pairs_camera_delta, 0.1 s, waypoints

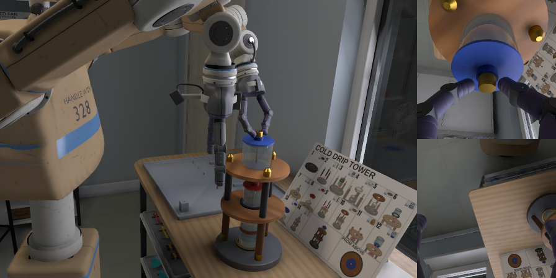R 12 42 731, -5 94 33, -10 -33 94, 126, tips 0 -74 146, 0 74 147. L 134 -22 1039, 19 98 -3, 80 -14 58, 24, tips 0 21 145, 0 -21 147. Base. Camera 687, 5 -94 -33

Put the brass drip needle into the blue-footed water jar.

R: position x=+0 y=+0 z=+0 rotation rx=+0.0 ry=+0.0 rz=-0.1 index index_x=+0 index_y=+0 index_z=+0 | L: position x=-16 y=-35 z=-8 grip=+15 thumb thumb_x=+0 thumb_y=+8 thumb_z=+1 index index_x=+0 index_y=-8 index_z=+0
